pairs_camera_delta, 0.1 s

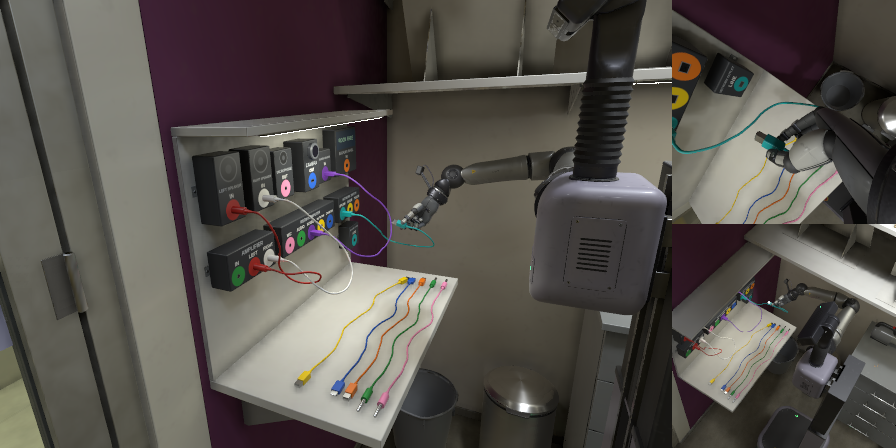R 199 2 1184, -78 49 -40, 1 64 77, 3, tips 14 27 104, 14 50 105, 6 37 54, -8 36 48. Base. Camera 534, -4 -95 -30

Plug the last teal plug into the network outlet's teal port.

position x=+2 y=-4 z=+27 rotation rx=-12.0 ry=+2.5 rz=+0.2 grip=-3 thumb thumb_x=+1 thumb_y=+6 thumb_z=-2 index index_x=+1 index_y=-7 index_z=-2 middle middle_x=+0 middle_y=+0 middle_z=+0 ring ring_x=+0 ring_y=+0 ring_z=+0 | base forward=+0 left=+0 turn_left=+0.0
